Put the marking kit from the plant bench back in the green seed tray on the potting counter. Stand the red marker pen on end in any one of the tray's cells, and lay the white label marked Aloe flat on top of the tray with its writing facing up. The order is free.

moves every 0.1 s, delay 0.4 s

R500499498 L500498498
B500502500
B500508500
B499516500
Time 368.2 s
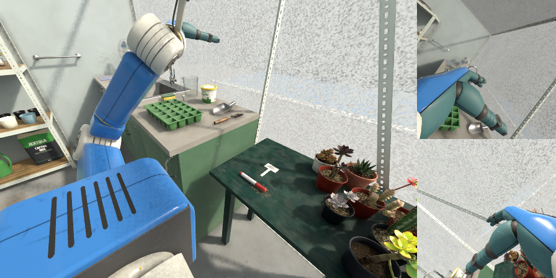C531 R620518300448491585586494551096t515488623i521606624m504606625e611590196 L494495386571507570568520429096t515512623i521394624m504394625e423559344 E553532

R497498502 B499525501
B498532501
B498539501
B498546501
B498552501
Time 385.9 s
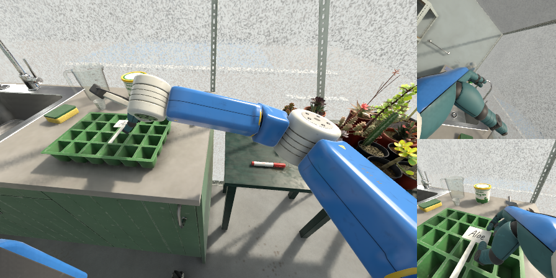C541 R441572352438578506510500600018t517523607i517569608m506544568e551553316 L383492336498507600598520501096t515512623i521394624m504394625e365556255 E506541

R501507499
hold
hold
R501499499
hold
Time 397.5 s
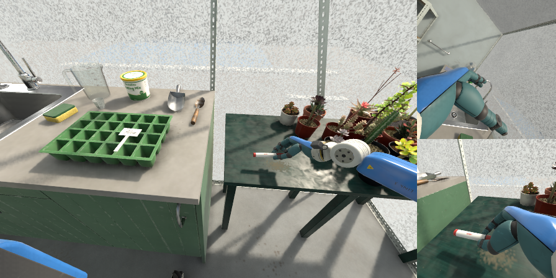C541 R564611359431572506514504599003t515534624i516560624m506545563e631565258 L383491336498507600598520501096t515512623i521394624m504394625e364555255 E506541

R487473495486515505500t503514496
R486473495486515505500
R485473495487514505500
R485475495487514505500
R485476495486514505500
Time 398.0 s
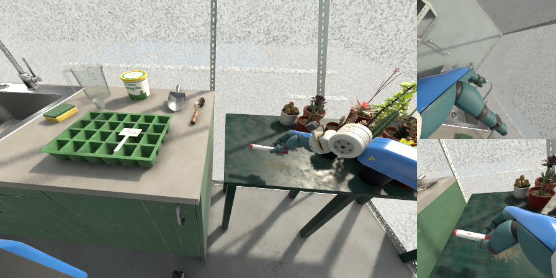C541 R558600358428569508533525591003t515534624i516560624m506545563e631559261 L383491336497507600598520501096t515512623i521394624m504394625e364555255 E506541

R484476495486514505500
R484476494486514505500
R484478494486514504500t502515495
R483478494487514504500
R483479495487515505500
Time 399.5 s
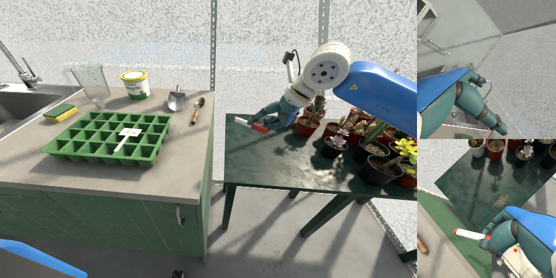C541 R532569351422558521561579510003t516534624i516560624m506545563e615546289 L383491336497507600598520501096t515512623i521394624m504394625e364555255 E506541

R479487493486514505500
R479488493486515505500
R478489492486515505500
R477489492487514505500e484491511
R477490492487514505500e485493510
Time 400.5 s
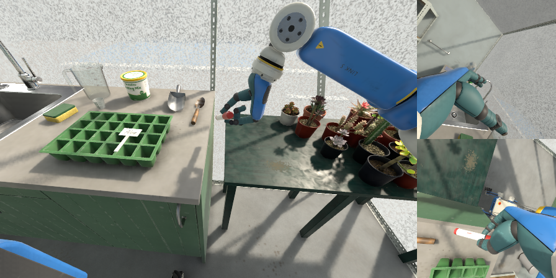C541 R509558345425558533535576446003t516534624i516560624m506545563e599540303 L383491336498507600598520501096t515512623i521394624m504394625e364555255 E506541

R475494491487514506500
R474495491486514506500
R474495491486514505500
R474496492487514505500
R473497492487514505500
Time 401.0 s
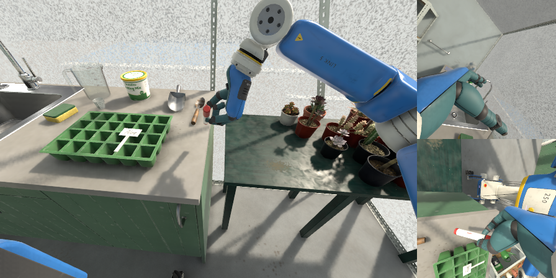C541 R497555342429560538512563423003t516534624i516560624m506545563e591539307 L383491336497507600598520501096t515512623i521394624m504394625e364555255 E506541

R473498491487514505500
R473498491487514505500
R472499491487515505500
R472499492487515506500
R472500491487514506500
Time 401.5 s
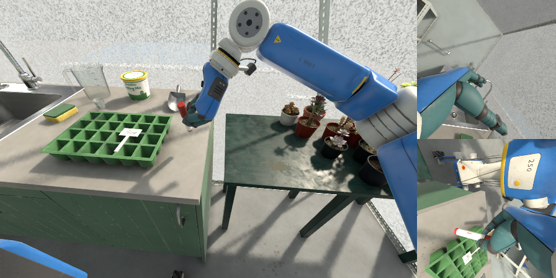C541 R484554339433563540489544411003t516534624i516560624m506545563e585539310 L383491336498507600598520501096t515512623i521394624m504394625e364555255 E506541

R472500491486514505500
R472500491487514505500
R474499492488513505500
R478500493490511505500t502517494i502486495
R482499494491509504500t502515495i501487496
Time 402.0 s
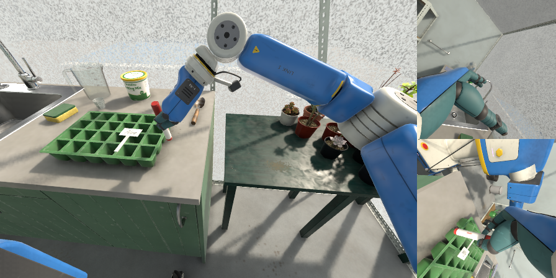C541 R469555335438567541463521409003t516534624i516560624m506545563e579540312 L383491336498507600598520501096t515512623i521394624m504394625e364555255 E506541

R488499496494506503500
R493499497496504502500
R497499498t502514495
R499499498500501500500
hold
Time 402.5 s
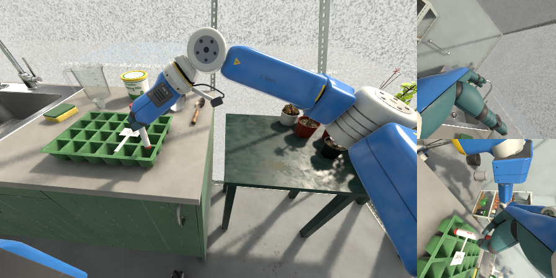C541 R457555332441571539444500417003t516534624i516560625m506545563e573541314 L383491336498507600598520501096t515512623i521394624m504394625e365555255 E506541

hold
hold
hold
R502498499
hold
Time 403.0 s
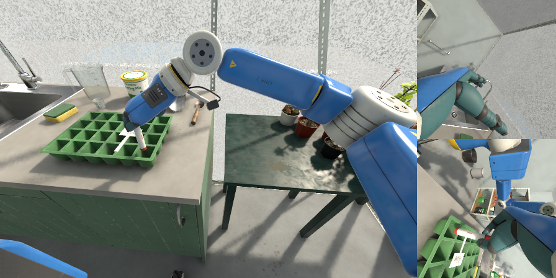C541 R456555332442571540442498418003t517534624i516560625m506545562e572541314 L383491336498507600598520501096t515512623i521394624m504394625e365555255 E506541

R502498498
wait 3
R501504499
R501510499500499499500
R502519499t500513495
R503524500
R504525501
R504522501
R503517500
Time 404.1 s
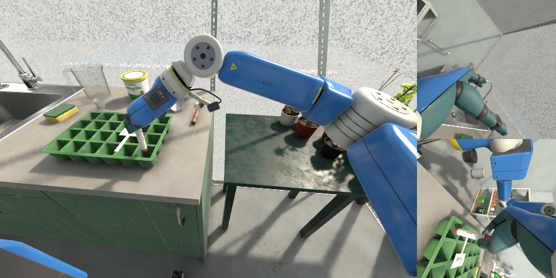C541 R456558332442571539443499418003t517534624i516560625m506545562e573543314 L383491336498507600598520501096t515512623i521394624m504394625e365555255 E506541

R502512500
hold
R501503499500500499500t503515495i503484494
Rt503518493i503480492
Rt504522492i504477490
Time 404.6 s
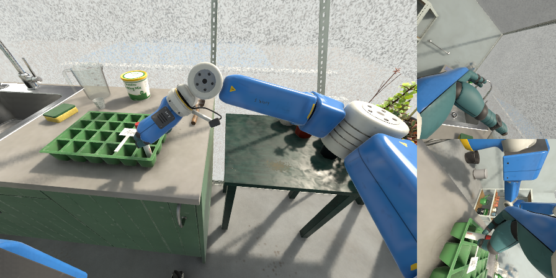C541 R457570333442571539443499418003t515534623i516560625m506545562e574549314 L383491336498507600598520501096t515512623i521394624m504394625e364555255 E506541

Rt504525489i505474488
Rt502513496i501487495
Rt501500500i496499500
Rt502498500i499504500
Rt502496500i499505500
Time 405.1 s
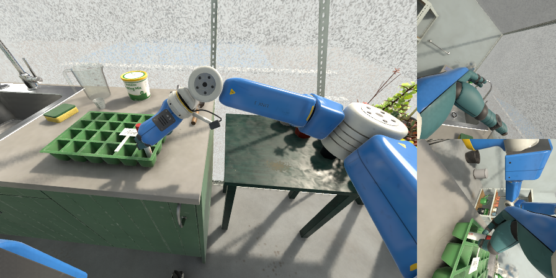C541 R457570333442571539443499418002t514535623i520559625m506545562e574549314 L383491336498507600598520501096t515512623i521394624m504394625e364555255 E506541

Rt502489500i499512500m500500502
Rt501485501i499514501m500499507
Rm500500506
Rm500500506
Rm500500506
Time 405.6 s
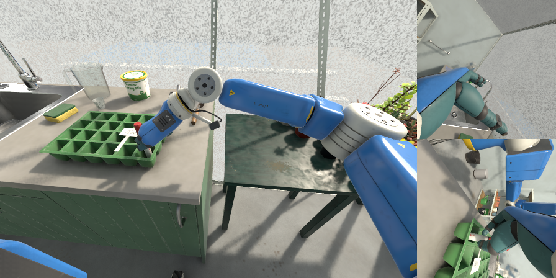C541 R457571333443572539443499418006t514533623i516562624m506545562e574549314 L383491336498507600598520501096t515512623i521394624m504394625e364555255 E506541

hold
hold
hold
R503498497t500489500i500511500
R507497495t500477500i500523500
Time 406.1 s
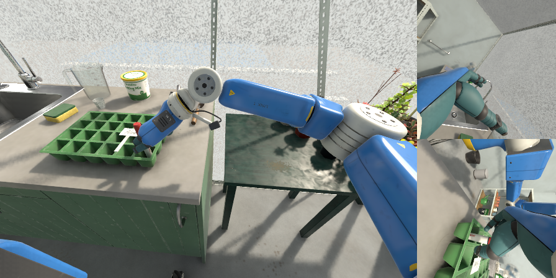C541 R457571333443572539443499418027t515518624i515576625m506544572e574549314 L383491336498507600598520501096t515512623i521394624m504394625e365555255 E506541

R512496491t501475499i500525499
R518494487t500480498i500517498
R523489483t500489498i500509498
R526482481t500495499
R526474481
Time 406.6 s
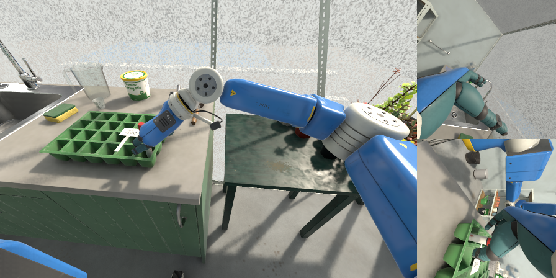C541 R459571332443572539443499418050t515503625i515592626m506544574e577548313 L383491336498507600598520501096t515512623i521394624m504394625e365555255 E506541

R525468482
R522468484
R518472487
R513478490
R509484492
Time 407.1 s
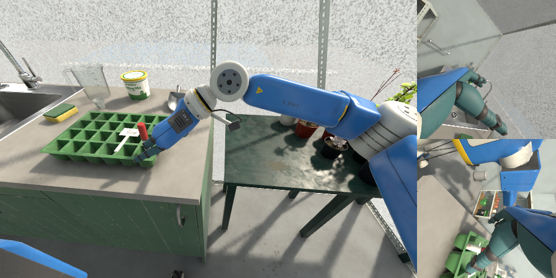C541 R470563323443572540443499418072t515488623i515606624m506544574e589543309 L383491336498507600598520501096t515512623i521394624m504394625e364555255 E506541

R506490495
hold
hold
hold
hold
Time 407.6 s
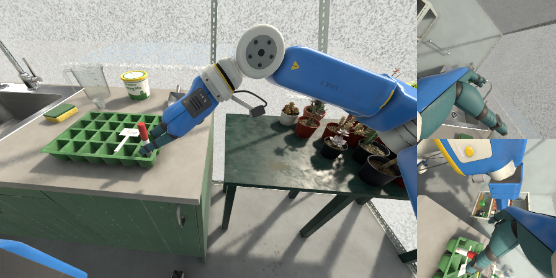C541 R477551318443572539443499418072t515488623i515606624m506544574e593538306 L383491336498507600598520501096t515512623i521394624m504394625e364555255 E506541

hold
hold
hold
hold
hold
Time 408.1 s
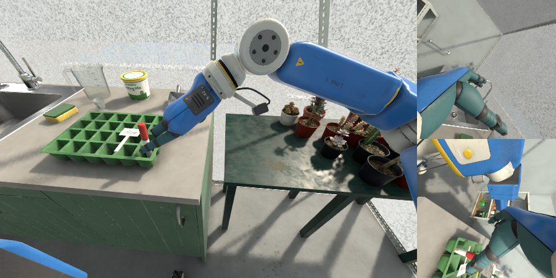C541 R478551318443572539443499418072t515488623i515606624m506544574e593538306 L383491336498507600598520501096t515512623i521394624m504394625e364555255 E506541

hold
hold
hold
hold
hold
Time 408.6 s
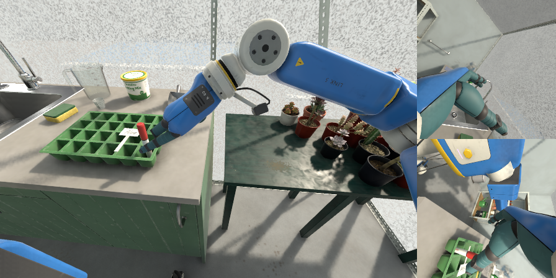C541 R478551318443572539443499418072t515488623i515606624m506544574e593538306 L383491336498507600598520501096t515512623i521394624m504394625e364555255 E506541

hold
hold
hold
hold
hold
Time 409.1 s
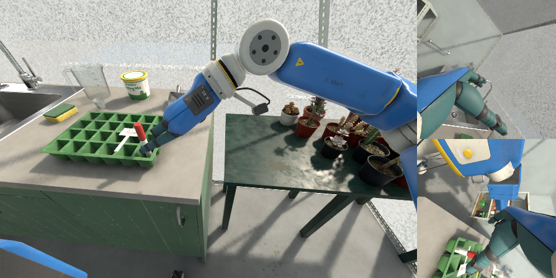C541 R478551318443572539443499418072t515488623i515606624m506544574e593538306 L383491336498507600598520501096t515512623i521394624m504394625e364555255 E506541

hold
hold
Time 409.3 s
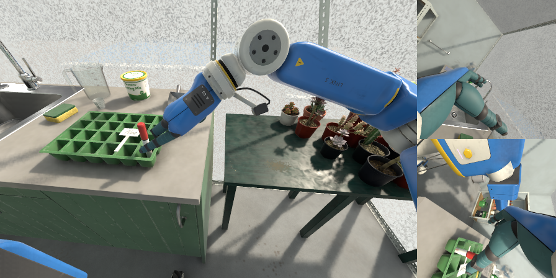C541 R478551318443572539443499418072t515488623i515606624m506544574e593538306 L383491336498507600598520501096t515512623i521394624m504394625e364555255 E506541

hold
hold
hold
hold
hold
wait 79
done
